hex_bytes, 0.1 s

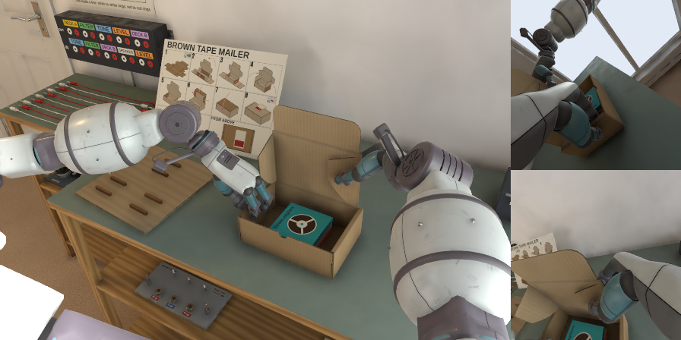R 157 553 721, -67 64 37, 54 8 84, 5, tips 22 40 152, 30 64 153, 6 67 153. L -52 645 728, 21 97 12, -82 11 55, 3, tips 21 -45 153, 28 -68 154, 5 -69 154. Base. Camera 710, -4 59 81, 100 6 0

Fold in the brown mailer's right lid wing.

800800800800800800FFF7FE7DC80D7F781880D7FC81D812800800800800800800FFF800800800800800800800800800800800800
